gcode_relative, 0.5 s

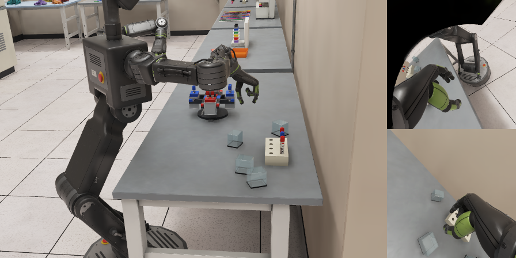R 420 -341 1030, 0 -1 -100, 89 -45 1, 20, tips 15 22 124, 15 71 126, 7 43 74, -10 40 66, -21 39 60. L 386 359 1045, 0 0 -100, 67 74 0, 55, tips 15 -12 124, 24 -81 125, 6 -82 126, -10 -40 66, -22 -39 59. Base. Camera -639 -1641 1606, 48 79 -38, 84 -54 -5

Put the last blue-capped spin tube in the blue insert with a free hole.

T1 G91 G1 X0.1 Y-128.8 Z-12.4 A0.0 B0.6 C0.0 S20.4
T2 G91 G1 X0.0 Y-0.4 Z0.1 A0.0 B0.0 C0.0 S55.1
